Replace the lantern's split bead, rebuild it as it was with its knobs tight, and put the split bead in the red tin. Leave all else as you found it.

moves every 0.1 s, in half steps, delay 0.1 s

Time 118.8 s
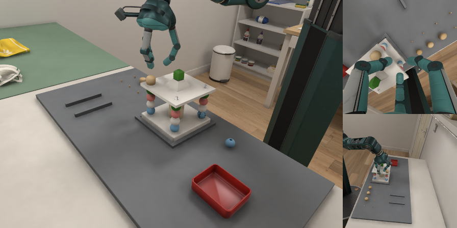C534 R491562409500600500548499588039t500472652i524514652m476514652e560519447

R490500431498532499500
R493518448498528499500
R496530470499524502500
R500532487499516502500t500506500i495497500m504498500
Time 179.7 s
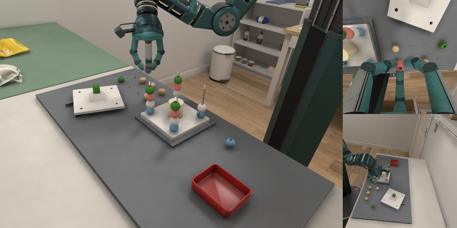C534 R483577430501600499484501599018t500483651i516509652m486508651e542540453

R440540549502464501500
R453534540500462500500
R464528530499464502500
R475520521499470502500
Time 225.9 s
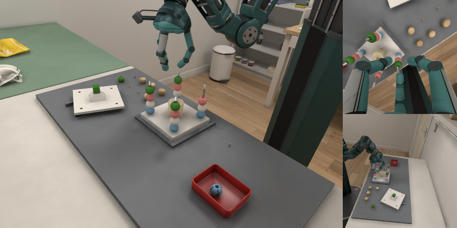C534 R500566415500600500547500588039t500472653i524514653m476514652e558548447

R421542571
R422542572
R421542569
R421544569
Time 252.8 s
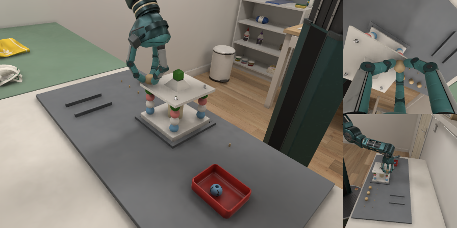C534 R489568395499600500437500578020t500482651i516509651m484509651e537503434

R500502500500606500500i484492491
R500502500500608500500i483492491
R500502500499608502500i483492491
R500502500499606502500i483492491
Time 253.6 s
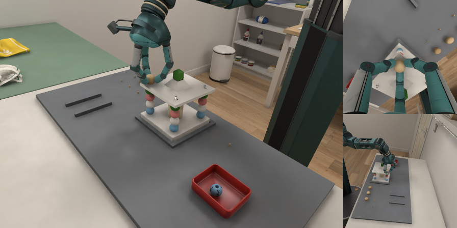C534 R489568395500600500566500575021t500481652i516509651m483510652e557517440

R498502499500470500500t500498500i501501500m499501500
R498500499502428501500t500498500i502501500m498501500
R499500502502400501500t500496500i503502500m497502500
R500498500500386500500
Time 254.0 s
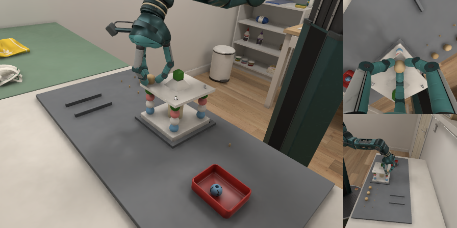C534 R489568395499600501541499591027t500478652i518511652m481511652e556516440

R500498500498382499500m498501500
R497496501498382499500t500498500i502501500m498501500
R497498501500382500500t500501501i499499501m501499501
R498498499500384500500t500503501i497498501m503498501
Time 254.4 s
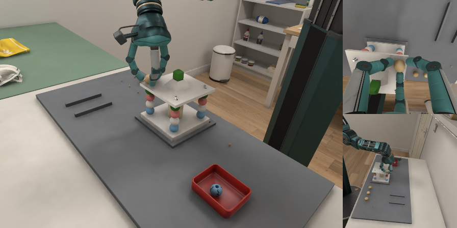C534 R489568395499600500460500592033t500475652i521512652m479512652e545510438

R501498498501390498500
R501496498501422498500t500505500i495497500m504497500
R501498498501458498500t500503500i498499500m502499500
R502500501500492500500t500506497i492495496m508496496
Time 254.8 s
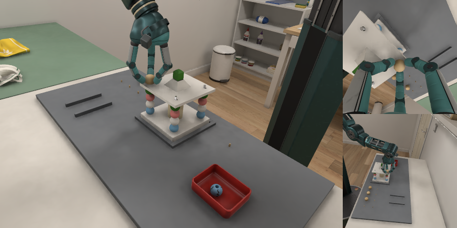C534 R489568395500600499412500548024t500479653i517510653m482510653e533499431

R499500502500518500500t500510495i487492493m513492493
R499500502500558500500t500508496i489493494m512493494
R499500502500594500500t500509496i487493493m512493493
R499500502499614502500t500510495i486492492m514492492
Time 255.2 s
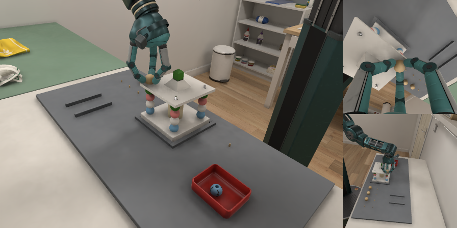C534 R489568395500600500426500567021t500481652i516509652m484509652e534500432

R501500503499618502500t500512494i484491491m516491491
R501498503499618502500t500513494i483490490m518490490
R501500503500618500500
R499500502500618500500
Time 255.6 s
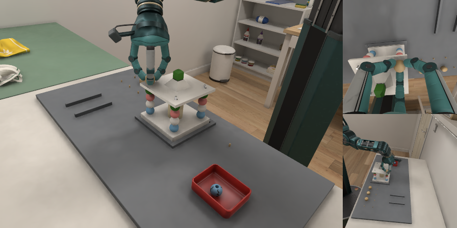C534 R489568395500600501500499600020t500481651i515509652m484509652e548512439

R500498500499614502500t500510496i487493493m513492493
R500498500498592504500t500503499i495497498m505497498
R500498500499560502500t500499500i501500500m499500500
R500498500500512500500t500499500i501501500
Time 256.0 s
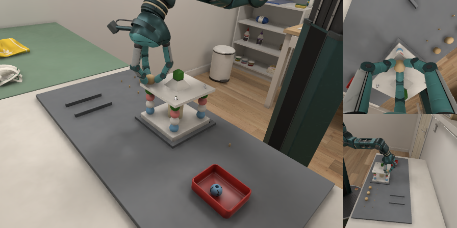C534 R489568395500600500566500575021t500481652i516509652m483510652e557517440

R500500500502470501500t500498500i501501500m499501500
R500502500502428501500t500498500i502501500m498501500
R499500502500398500500t500495500i505503500m496502500
R499500502498384499500t500494500m496503500
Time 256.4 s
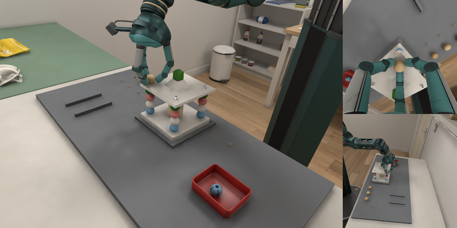C534 R489568395499600501541499591027t500478652i518510652m481511652e556516440

R498500499498382499500t500496500i504502500
R498500499500384500500
R498498499500384500500t500502500i498499500m502499500
R498498499500382500500t500508500i496498500m504498500
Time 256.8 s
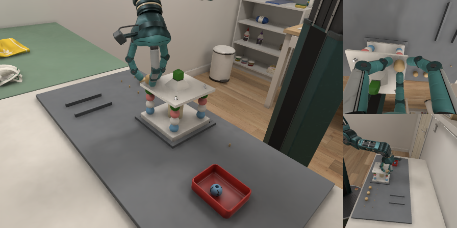C534 R489568395499600500460499592036t500473652i522513652m477513652e545510438

R501498498501388498500t500510500
R501498498501422498500t500504500i496498500m504498500
R500500500501460498500t500499500i496498500m504498500
R499500502500492500500i496498500m504498500
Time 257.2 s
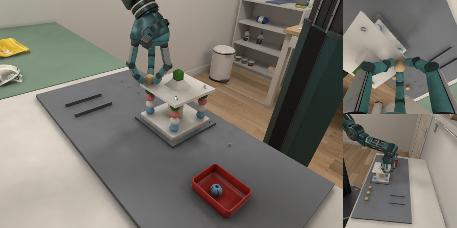C534 R489568395500600500412500548025t500479653i518510652m482511652e533499431

R499500502500518500500t500506498i496498498m504498498
R499500502500558500500t500510497i493496496m508495496
R500500500500594500500i492495495m508495495
R500500500499614502500t500510496i490495495m509495495
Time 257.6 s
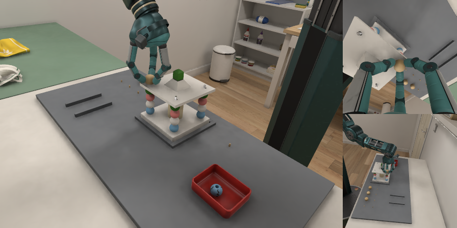C534 R489568395500600500426500567022t500480653i516509652m484509652e534500432

R499500502499618502500t500511495i489494494m511494494
R499500502499618502500t500513494i487493493m513493493
R499500502499618502500t500514493i485492491m514492492
R499500502499618502500t500516493i483491491m516491491
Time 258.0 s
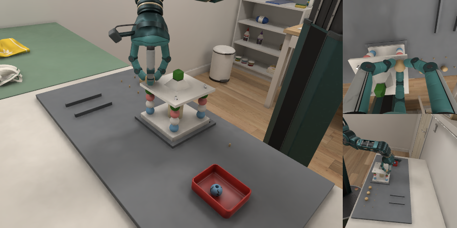C534 R489568395500600501500499600021t500481652i516509651m484509651e548512439

R499500502499612502500t500512495i487493494m512493494
R499500502499590502500t500504498i496498498m504498498
R500500500500560500500t500499500i501500500m499500500
R497500501500514500500t500499500i501501500m499501500
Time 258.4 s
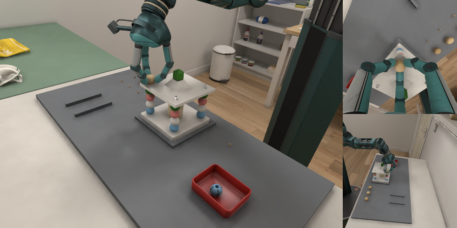C534 R489568395499600500566500575022t500480652i516509652m483510652e558517440

R497500501500478500500t500498500i502501500m499501500
R500500500500474500500t500497500i502501500m499501500
R502500501500486500500t500495500i504503500m497502500
Ri504503500m496503500
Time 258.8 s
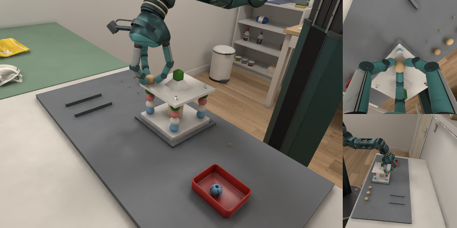C534 R489568395499600500560500580028t500477652i518511652m481511652e557517440

Rt500497500
R500500500500494500500i502501501
R500500500501454498500i502501501
R500500500501412498500
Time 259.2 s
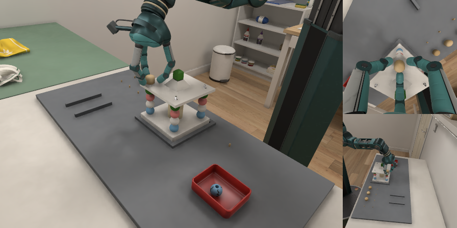C534 R489568395499600500555500583036t500473652i522513652m477513652e557517440

R498500499500388500500
R498500499500382500500
R498500499500382500500
R498498499498384499500t500503500i497498500m502499500
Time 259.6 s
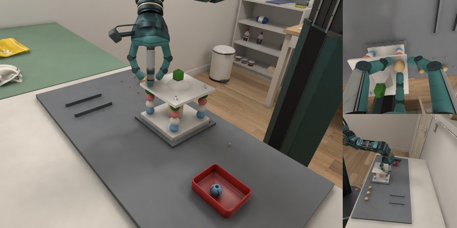C534 R489568395499600501480499598037t500473652i523513653m477514652e548512439

R500498500498384499500t500505500i495497500m507496500
R500498500500390500500t500505500m508495500
R500500500500420500500t500505500i495497500m504498500
R500500500501458498500t500505500i495497500m504498500
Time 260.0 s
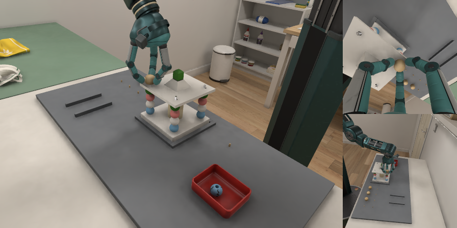C534 R489568395499600499416500555026t500478653i519511653m483510652e535501433

R500500500501492498500t500505498i494497497m506497497
R500498500500518500500t500508496i490494494m511494494
R500500500499558502500t500510494i488493492m514492492
R500500500499594502500t500510495
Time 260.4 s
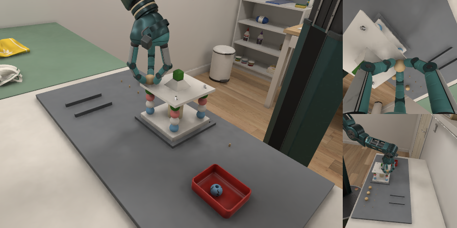C534 R489568395500600500416500554021t500480652i516509652m484509652e533498431

R500498500500614500500
R500498500500618500500i488493494m514492493
R500498500500618500500t500512494i486492492m516491491
R500498500499616502500t500514493i484491491m517490490
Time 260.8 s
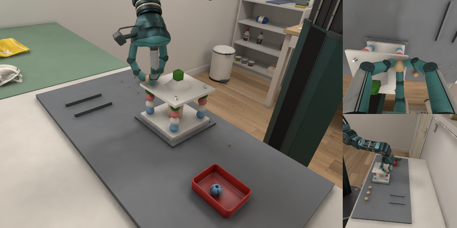C534 R489568395500600501480499598021t500480652i516509651m484509652e544510438

R500498500499618502500
R500498500499614502500t500510496i488493494m513492493
R498498499499590502500t500503499i496498498m505497498
R498498499499558502500t500499500i501500500m499500500
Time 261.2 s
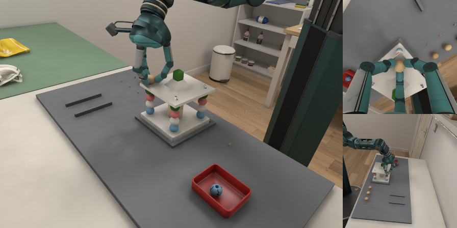C534 R489568395500600501557499582021t500480652i516509651m484509652e556516440

R497498501499512502500t500499500i501501500
R499500502500470500500t500498500i501501500m499501500
R499502502501428498500t500497500i502501500m499501500
R500502500501400498500t500496500i503502500m497501499
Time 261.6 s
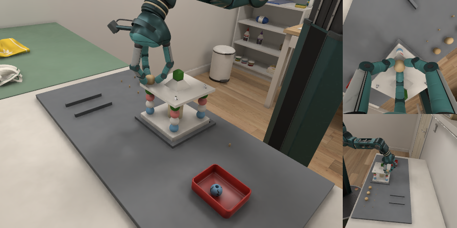C534 R489568395499600501557500582025t500478652i517510652m481511652e558517440

R500500500500386500500i504502500
R500500500500382500500t500498500i504502500m497502500
R498500499500382500500t500498500
R498498499498382499500t500502501i499499501m501499501
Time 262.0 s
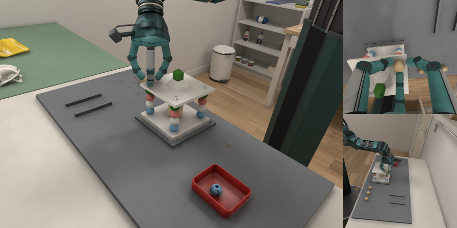C534 R489568395499600501480499598033t500475652i521512652m479512652e548512439

R498498499499382497500t500504501i497498501m503498501
R500498500501390498500m504498500
R501498498500422500500t500506500i496497500m505497500
R503500499500460500500t500503500i498499500m502499500
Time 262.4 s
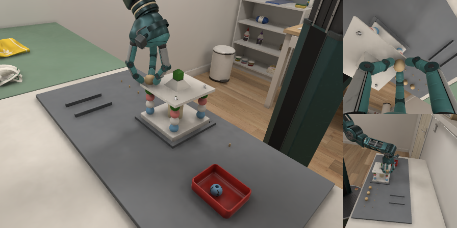C534 R489568395499600500416500555027t500478653i519511653m481511653e534501433

R502500501500492500500t500505498i494497498m505497498
R499500502500516500500t500510495i488493493m512493493
R499500502500558500500t500515492i481489489m519489489
R499500502500594500500
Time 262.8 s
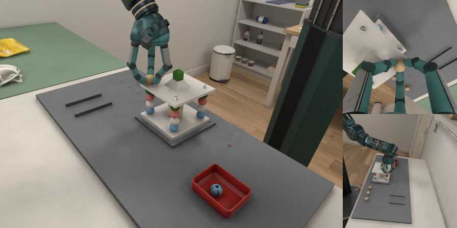C534 R489568395500600499416500554021t500481652i516509652m484509652e533499431

R500498500500614500500
R500498500500618500500i484491491m516491491
R500498500499618502500
R500498500499618502500
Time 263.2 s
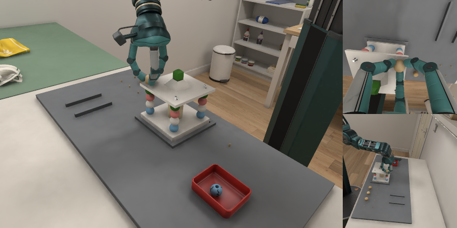C534 R489568395500600500480500598020t500481652i516509651m484509651e544509438

R500498500499616502500
R500498500500612500500t500511495i488493493m512493493
R498498499499590502500t500504498i496497498m504497498
R498498499499560502500t500499500i501500500m499500500
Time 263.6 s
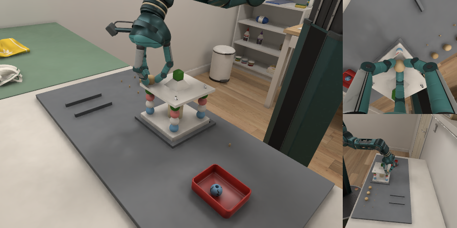C534 R489568395500600501557499582020t500481652i516509651m484509652e556516440

R498498499499514502500t500498500
R500500500500470500500t500498500i501501500m499500500
R499502502501428498500t500498500i502501500m499501500
R499502502501398498500t500495500i505503500m496502500
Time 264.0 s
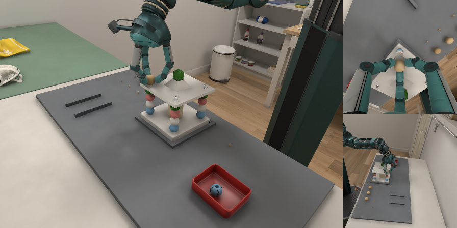C534 R489568395499600501557500582025t500479652i518510652m482510652e558517440

R500500500500384500500t500495500m495503500
R500500500500382500500
R498500499500382500500
R498500499501384498500t500503500i499499500m502499500
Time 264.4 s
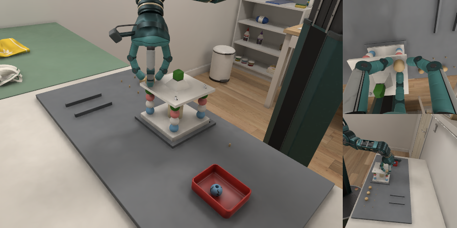C534 R489568395499600501480499598035t500473652i522513652m478513652e548512439

R498500499501384498500t500508500i497498500m504498500
R500498500499390497500t500504500
R501498498498422499500t500505500i497498500m504498500
R501498498500458500500t500499500i497498500m504498500
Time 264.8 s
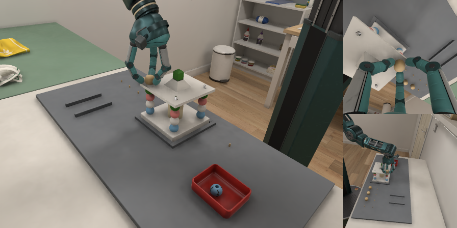C534 R489568395500600499416500555028t500478652i520511652m481511652e535501433

R502500501500492500500m504498500
R499498502500510500500t500499500i497498501m499500500
Rt500503499i498499499m503498498
R500500500t500509497i491495495m510494495
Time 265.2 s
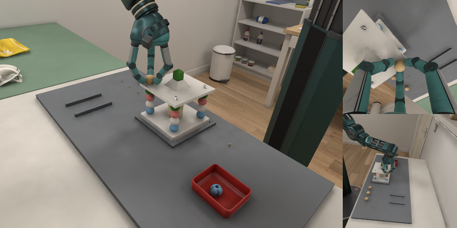C534 R489568395499600499413500550025t500478652i518510653m482510652e532498431

R502502501500502500500t500514494i485491491m516491492
R500500500t500510496i488493494m512493494
hold
R500500500500508500500
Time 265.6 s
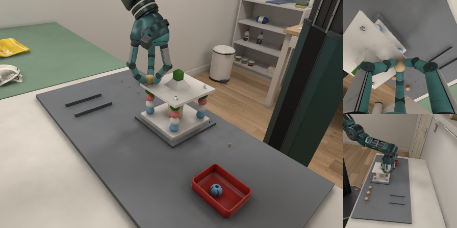C534 R489568395500600499414500551021t500481652i517510652m484509651e533499431

R500500500500546500500
R499500502500588500500
R499500502500612500500
R500500500500618500500t500510496i488493494m513493494
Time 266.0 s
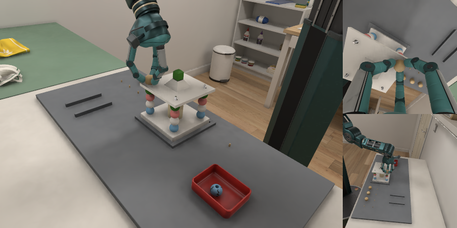C534 R489568395500600500442500581021t500480652i516509652m484509651e537504435

R500500500500618500500t500512494i486492492m514492492
R500500500499618502500t500513494i484491491m516491491
R500502500499616502500t500514493m517491490
R500500500499612502500t500510495i488493493m513493493
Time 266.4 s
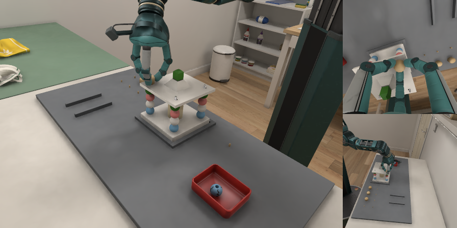C534 R489568395500600500522500598020t500481652i516509651m484509651e551514440

R500500500500590500500t500503499i496498498m505497498
R498500499500560500500t500499500i501500500m499500500
R497500501500514500500t500499500i501501500m499501500
R499500502500470500500t500498500i501501500m499501500
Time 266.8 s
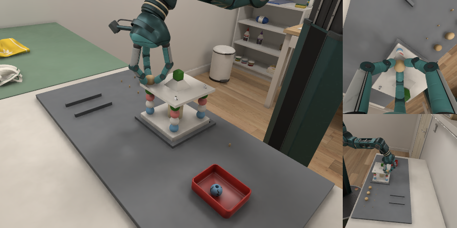C534 R489568395500600500570500572023t500480652i517510652m483510652e558517440

R500502500500426500500t500497500i502501500m499501500
R500502500500398500500t500495500i504502500m496502500
R500500500500386500500t500495500i504502500m495503500
R500498500500382500500i504502500m496502500
